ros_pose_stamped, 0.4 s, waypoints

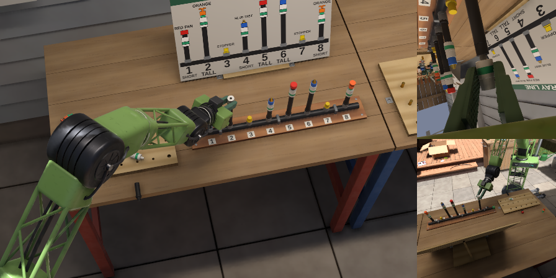R 1079 -321 177, 81 -29 -50, 33 94 -1, 20. Base. Camera 92 -615 1736, 47 18 -87, 33 -94 -1
pose: {position: {x: 1.0792, y: -0.3212, z: 0.1774}, orientation: {x: 0.145, y: 0.855, z: -0.086, w: 0.491}}
gripper: {position: 0.0199}
base: {forward: 0.0000, left: 0.0000, turn_left: 0.000}

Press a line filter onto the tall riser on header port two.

pose: {position: {x: 1.0793, y: -0.3211, z: 0.1663}, orientation: {x: 0.147, y: 0.856, z: -0.083, w: 0.489}}
gripper: {position: 0.0010}
